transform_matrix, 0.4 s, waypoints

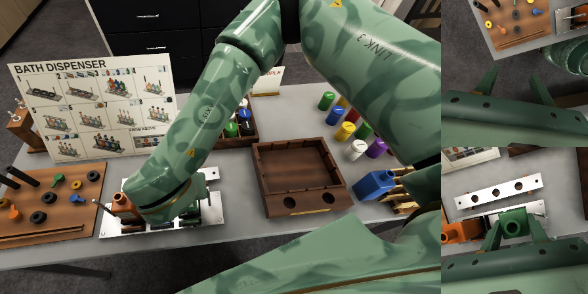R 349 -17 142, 37 -10 -93, -27 -96 0, 47. L 421 414 311, 0 1 -100, -71 -71 -1, 60. Base. Head -22 55. Camera 143 -27 586, 53 -21 -82, -38 -93 0
right matrix: 0.892 -0.266 0.367 0.349 -0.247 -0.964 -0.098 -0.017 0.380 -0.003 -0.925 0.142; gripper: 0.047
left matrix: 0.707 -0.707 0.004 0.421 -0.707 -0.707 0.011 0.414 -0.005 -0.011 -1.000 0.311; gripper: 0.060
base: 0.000 0.000 0.000
head: -0.386 0.966

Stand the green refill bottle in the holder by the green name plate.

right matrix: 0.892 -0.265 0.365 0.350 -0.247 -0.964 -0.096 -0.018 0.378 -0.005 -0.926 0.135; gripper: 0.036
